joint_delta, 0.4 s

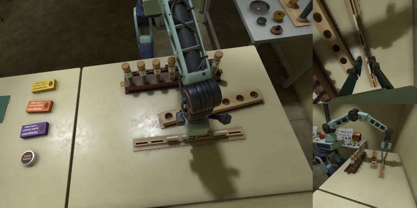R joints 8 63 20 57 -19 64 -80, 683 11 96, -2 0 -100, 100 -1 -2, 23. Torso joints 343. Base. Camera 868 -79 728, -44 -3 -90, 10 99 -8

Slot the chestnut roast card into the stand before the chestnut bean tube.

R500501499506498487502500 B500500500
